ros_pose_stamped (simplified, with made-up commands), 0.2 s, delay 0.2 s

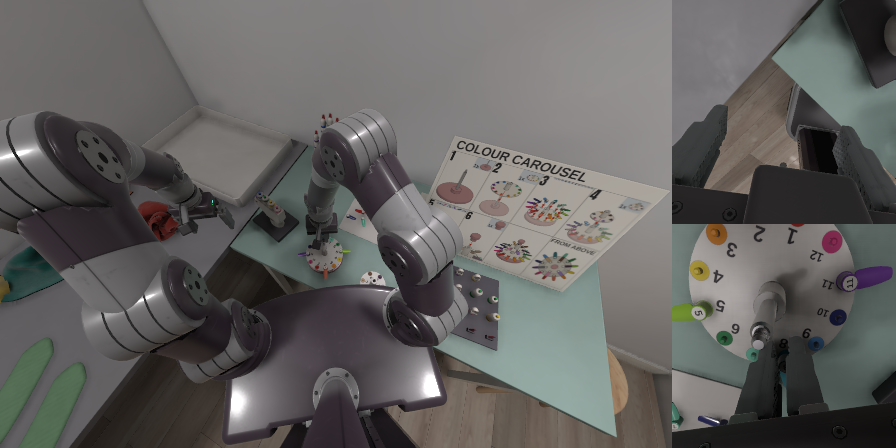R 359 -14 52, 0 0 -100, 6 100 0, 11. L 378 300 183, 1 0 -100, 0 -100 0, 94. Base. Camera 8 -8 747, 50 -7 -86, -14 -99 0
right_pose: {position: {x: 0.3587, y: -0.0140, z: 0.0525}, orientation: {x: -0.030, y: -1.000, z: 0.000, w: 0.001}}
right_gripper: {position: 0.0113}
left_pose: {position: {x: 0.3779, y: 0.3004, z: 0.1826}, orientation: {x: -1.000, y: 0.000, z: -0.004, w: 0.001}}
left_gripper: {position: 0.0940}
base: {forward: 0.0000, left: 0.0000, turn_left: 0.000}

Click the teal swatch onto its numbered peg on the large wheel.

right_pose: {position: {x: 0.3595, y: -0.0139, z: 0.0422}, orientation: {x: -0.030, y: -1.000, z: -0.001, w: 0.000}}
right_gripper: {position: 0.0000}
left_pose: {position: {x: 0.3780, y: 0.3004, z: 0.1825}, orientation: {x: -1.000, y: 0.000, z: -0.004, w: 0.001}}
base: {forward: -0.0001, left: 0.0003, turn_left: 0.000}
